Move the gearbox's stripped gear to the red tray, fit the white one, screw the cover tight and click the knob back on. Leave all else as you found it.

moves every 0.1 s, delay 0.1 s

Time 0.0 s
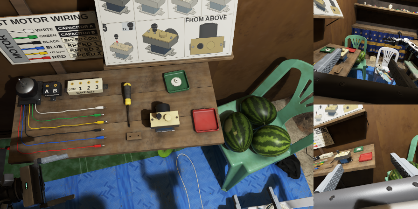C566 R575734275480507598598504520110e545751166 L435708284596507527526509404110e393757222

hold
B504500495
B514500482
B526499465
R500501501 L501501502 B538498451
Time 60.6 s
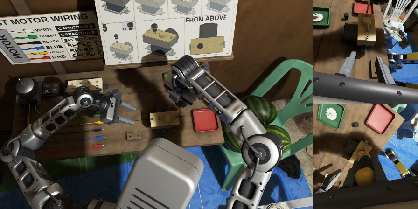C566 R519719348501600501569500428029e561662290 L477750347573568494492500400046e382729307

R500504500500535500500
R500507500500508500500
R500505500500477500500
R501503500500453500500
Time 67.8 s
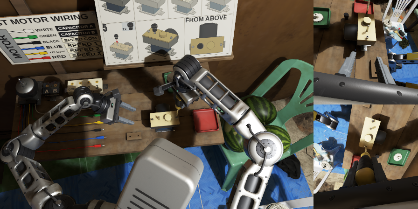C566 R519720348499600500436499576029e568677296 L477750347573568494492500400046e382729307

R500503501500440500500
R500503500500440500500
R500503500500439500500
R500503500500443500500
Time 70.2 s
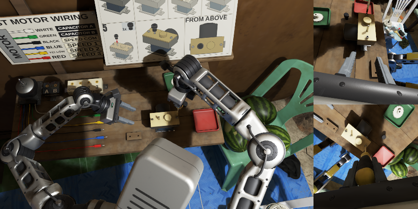C566 R519718348499600501564499577029e567671293 L477750347573568494492500400046e382729307

R499500499500560500500
R500499499500559500500
R500499500500559500500
R500500500500559500500
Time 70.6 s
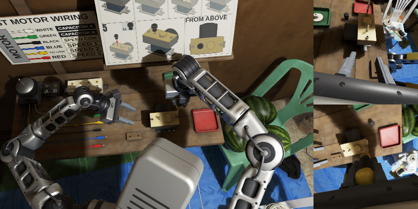C566 R519718348500600501600500498029e565667291 L477750347573568494492500400046e382729307

R499500500500559500500e490488495
R499500500500560500500
R499499500500560500500
R500500501500555500500
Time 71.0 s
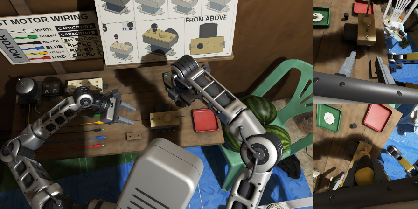C566 R519718348501600501560500420029e561662289 L477750347573568494492500400046e382729307

R500504501500534500500
R500507500500508500500
R501505499500477500500
R501504500500453500500
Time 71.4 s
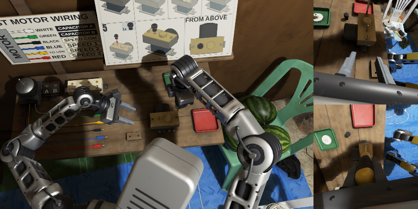C566 R519720348502600500529500404029e559660289 L477750347573568494492500400046e382729307

R501503500499442500500e509509504
R501503500500440500500
R501503500500440500500
R501503500500439500500
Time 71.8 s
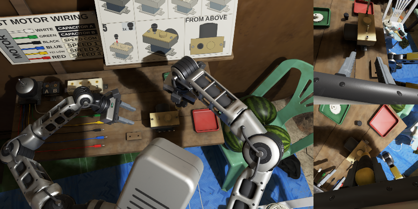C566 R519720348501600501591500459029e562664290 L477750347573568494492500400046e382729307

R501503500500439500500
R501503500500440500500
R501503501500440500500e504510504
R501503501499440500500
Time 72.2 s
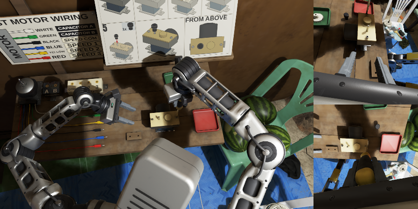C566 R519720348500600502589499545029e566669292 L477750347573568494492500400046e382729307

R500503501500439500500
R500503500500439500500
R500503500500440500500
R501503501500440500500
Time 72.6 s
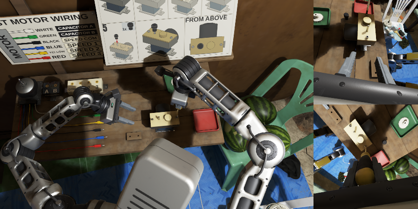C566 R519720348499600501520499598029e567673294 L477750347573568494492500400046e382729307

R501503501499439500500e501508504
R500503501500440500500
R500503500500440500500
R500503501500439500500
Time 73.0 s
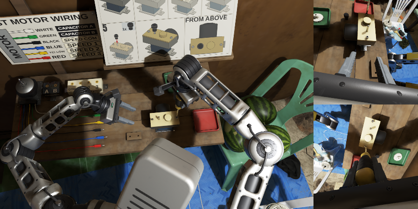C566 R519720348499600500436499577029e568676296 L477750347573568494492500400046e382729307

R500503501500439500500
R500503500500440500500
R499503500500440500500e499505502
R499503500500444500500
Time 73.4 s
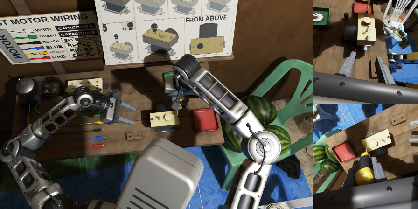C566 R519720348499600499400499498029e568680297 L477750347573568494492500400046e382729307

R500503500500464500500
hold
R500503501499497500500
hold
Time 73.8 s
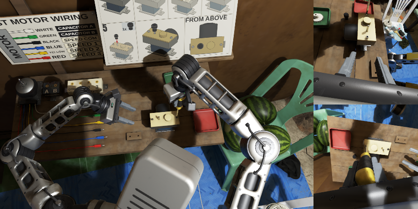C566 R519720348500600499410500457029e567681298 L477750347573568494492500400046e382729307

hold
R500498500
R501495500500504501500
R500495500500525500500
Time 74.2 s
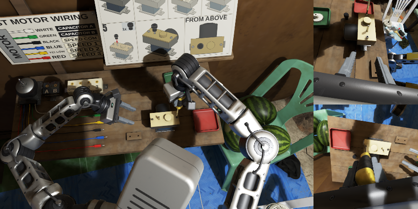C566 R519719348500600498410499457029e567681298 L477750347573568494492500400046e382729307

R500497500500547500500
R500499500500557500500
R501500500500559500500e502491495
R501500500500559500500
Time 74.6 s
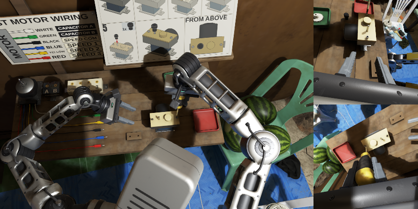C566 R519718348499600499403499524029e567679297 L477750347573568494492500400046e382729307

R500499499500559500500
R500499499500559500500
R501500500500560500500
R500500500500560500500
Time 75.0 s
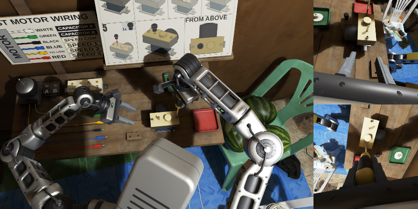C566 R519718348499600500458500591029e567676295 L477750347573568494492500400046e382729307

R500500499500559500500e499489495
R500500499500559500500
R500499500500559500500
R499500500500559500500
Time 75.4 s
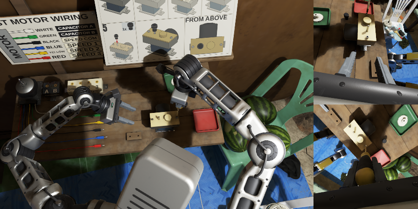C566 R519718348499600501545500589029e567672293 L477750347573568494492500400046e382729307

R499500500500560500500
R500500499500560500500e494488495
R500499500500559500500
R500499500500559500500
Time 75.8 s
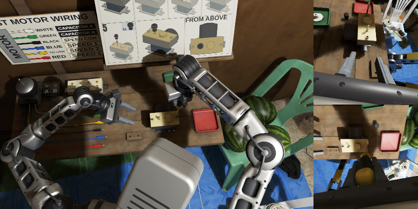C566 R519718348500600501598500520029e565668292 L477750347573568494492500400046e382729307

R500500500500559500500
R500500500500559500500
R499499500500560500500e489488496
R499499500499560500500
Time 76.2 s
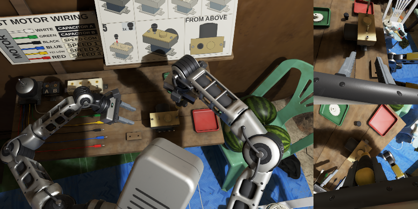C566 R519718348501600501577500436029e562664290 L477750347573568494492500400046e382729307

R500500501500555500500
R501504501500534500500
R500507500500508500500
R500506499500477500500
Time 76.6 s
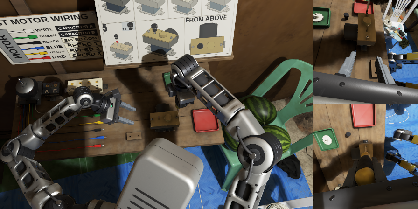C566 R519719348501600500524500403029e559660289 L477750347573568494492500400046e382729307

R500504500500453500500
R500503500499442500500
R500503500500440500500e508509504
R501503500500440500500
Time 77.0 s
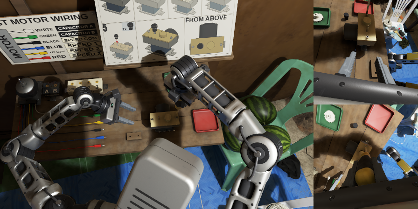C566 R519720348502600501580499440029e561663290 L477750347573568494492500400046e382729307

R501503500500439500500
R501503500499439500500
R501503500499440500500
R501503500500440500500
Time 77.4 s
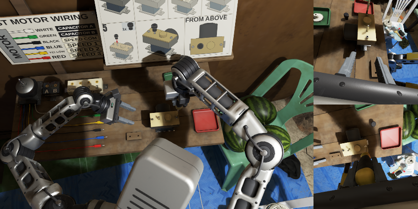C566 R519720348501600501597499525029e565667292 L477750347573568494492500400046e382729307

R501503500500440500500e505509503
R501503501499440500500
R501503501499439500500
R501503501500439500500
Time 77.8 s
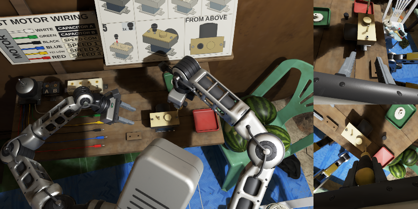C566 R519720348499600501541499591029e567672293 L477750347573568494492500400046e382729307

R501502500500440500500
R500503501500440500500e501508504
R500503501500440500500
R500503501500439500500
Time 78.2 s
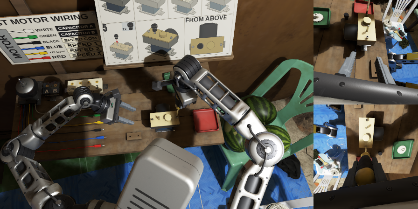C566 R519720348499600500454499589029e568676295 L477750347573568494492500400046e382729307

R500503501500439500500
R500503501500440500500
R500503500500440500500
R500503500500440500500e500505502
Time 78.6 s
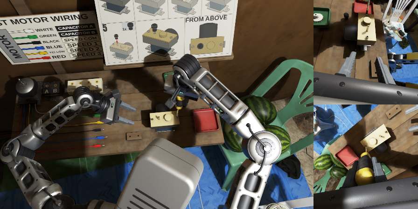C566 R519720348499600499402499520029e567679297 L477750347573568494492500400046e382729307

R500503500500444500500
R500503501499464500500
hold
R500503500500497500500
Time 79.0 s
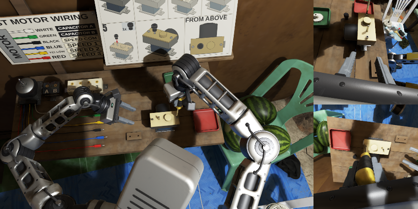C566 R519719348500600498410499457029e567681298 L477750347573568494492500400046e382729307

hold
hold
R500498500
R500495500500504500500
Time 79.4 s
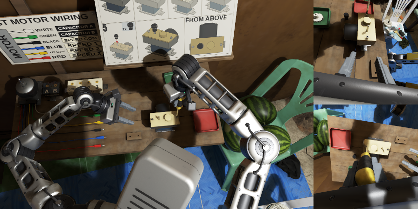C566 R519719348500600499410500456029e567681298 L477750347573568494492500400046e382729307

R500495500500525500500
R500497501500547500500
R500499501500557500500
R500500500500559500500e501492496
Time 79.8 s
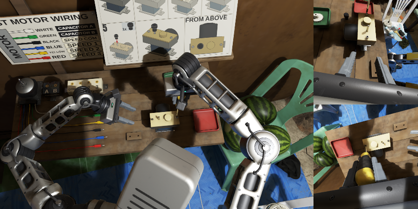C566 R519718349500600499400500502029e567680297 L477750347573568494492500400046e382729307

R501500500500559500500
R501500500500559501500
R501499500500560501500
R500499499500560500500e500490495
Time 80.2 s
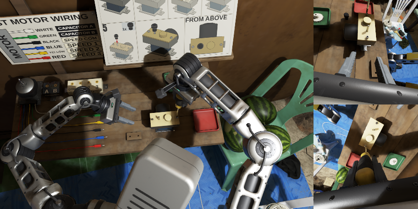C566 R519718349498600500439499579029e567677296 L477750347573568494492500400046e382729307

R500500499500559500500
R500500499500559500500
R501500500500560500500
R500499500500559500500
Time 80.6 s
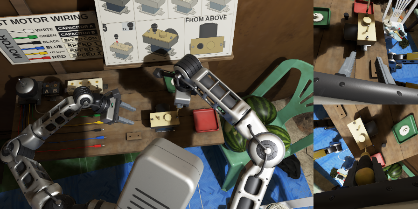C566 R520718348499600501524500597029e567673294 L477750347573568494492500400046e382729307

R499499499500559500500e496488495
R499500499500559500500
R500500499500559500500
R500500500500560500500
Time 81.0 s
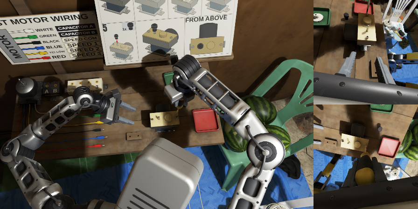C566 R519718348500600502591500542029e566669292 L477750347573568494492500400046e382729307

R500499500500560500500e492488495
R499500500500559500500
R499500500500559500500
R500500500500559500500
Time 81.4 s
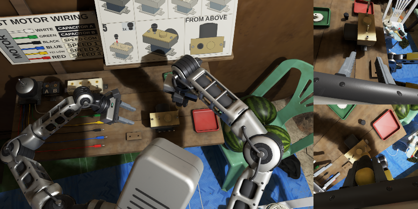C566 R519718348501600501589500455029e563664290 L477750347573568494492500400046e382729307

R500499500500559500500
R499500500500556500500e490489495
R500504500500535500500
R500507500500508500500
